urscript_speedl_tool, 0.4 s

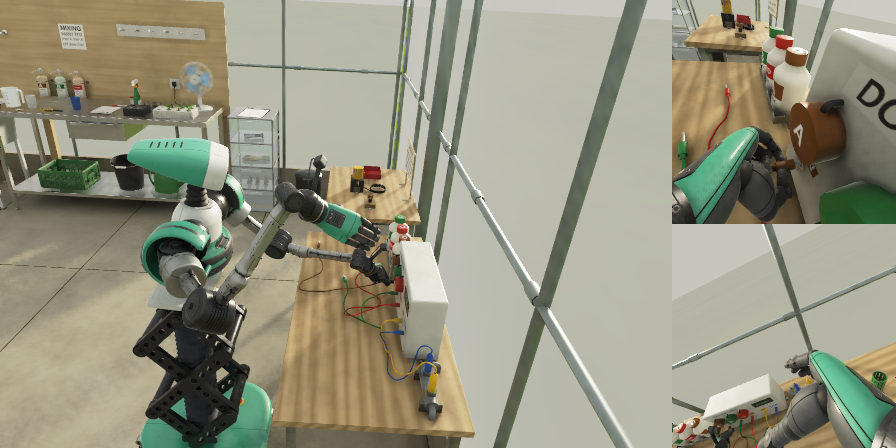R 73 526 1035, 30 56 77, 87 16 -46, 96, tips 15 -12 123, 21 106 124, 4 106 125, -13 107 122, -28 104 102. L 265 1044 1540, 66 74 -16, -2 -19 -98, 0, tips 16 -39 105, 18 -63 108, 7 -45 63, -10 -43 56, -23 -42 50. Base. Camera 1111, 2 45 89, 100 -5 0

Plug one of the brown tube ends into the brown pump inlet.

speedl(in_tool([0.000, 0.000, 0.000, 0.00, 0.00, 0.00]), a=5) # right
rq_move(0) # right
set_thumb([0.000, 0.000, 0.000]) # right
set_index([0.000, 0.000, 0.000]) # right
set_middle([0.000, 0.000, 0.000]) # right
set_ring([0.000, 0.000, 0.000]) # right
set_little([0.000, 0.000, 0.000]) # right
speedl(in_tool([0.017, 0.001, 0.014, 0.01, 0.00, 0.01]), a=5) # left
rq_move(255) # left
set_thumb([0.000, 0.000, 0.000]) # left
set_index([0.000, 0.000, 0.000]) # left
set_middle([0.000, 0.000, 0.000]) # left
set_ring([0.000, 0.000, 0.000]) # left
set_little([0.000, 0.000, 0.000]) # left
set_base([-0.001, 0.000, 0.000])
